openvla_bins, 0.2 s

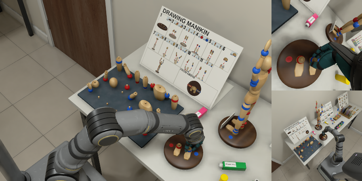R 207 221 1191, -26 73 63, 80 -20 56, 16, tips 13 23 104, 20 50 105, 5 52 105. Base. Camera 1885, -1 -65 -76

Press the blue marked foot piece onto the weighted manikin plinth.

128 129 128 128 128 128 52 127 112 133 129 134 130 128 136 131 128 128 128
